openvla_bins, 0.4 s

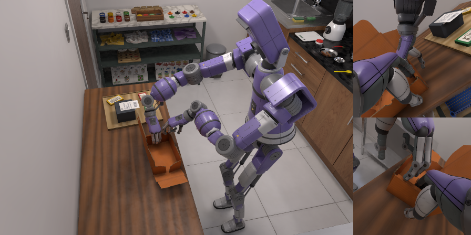R -114 116 1583, -2 74 67, 34 64 -69, 36, tips 15 21 124, 21 72 125, 4 73 125, -13 73 121. L -25 81 1554, -19 74 65, 97 4 24, 60, tips 15 -9 125, 24 -85 125, 6 -84 126, -10 -41 66. Base. Camera 2030, 2 -74 -67

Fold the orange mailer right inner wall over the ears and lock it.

134 106 96 130 145 144 105 128 126 128 128 130 128 128 128 128 128 130 128 135 122 95 128 136 132 201 128 134 128 129 121 129 128 122 128 128 128 128 128 128 128
